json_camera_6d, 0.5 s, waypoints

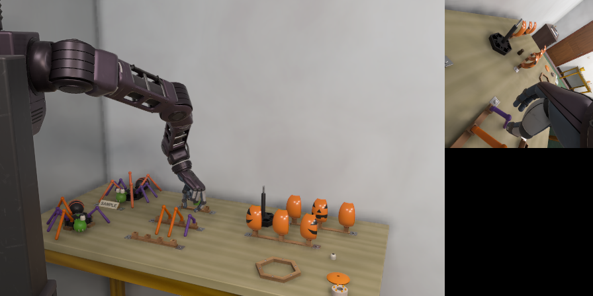R -99 187 1417, -21 97 12, 92 24 -32, 28, tips 12 19 105, 20 59 105, 5 59 105, -8 34 55, -18 33 50. Base. Camera 611, 0 -97 -24
{"arm": {"position": [-0.099, 0.187, 1.417], "rotation": [0.337, -0.046, 0.940, 0.918, 0.236, -0.317], "gripper": 0.028, "thumb": [0.012, 0.019, 0.105], "index": [0.020, 0.059, 0.105], "middle": [0.005, 0.059, 0.105], "ring": [-0.008, 0.034, 0.055], "little": [-0.018, 0.033, 0.050]}, "base": [0.000, 0.000, 0.000]}

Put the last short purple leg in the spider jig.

{"arm": {"position": [-0.103, 0.215, 1.420], "rotation": [0.366, -0.042, 0.930, 0.910, 0.224, -0.348], "gripper": 0.028, "thumb": [0.012, 0.019, 0.105], "index": [0.020, 0.060, 0.105], "middle": [0.005, 0.060, 0.105], "ring": [-0.008, 0.034, 0.055], "little": [-0.018, 0.033, 0.050]}, "base": [0.000, 0.000, 0.000]}
